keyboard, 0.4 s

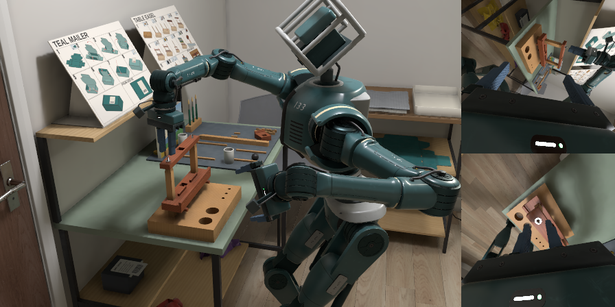R -205 560 1354, -2 100 -2, -77 0 64, 30. L 28 563 1058, -50 49 71, -27 -87 41, 110. Base. Camera 835, -1 39 92, 100 3 0

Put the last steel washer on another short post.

R> a7 r10 w36 k10 e7 l3 x6
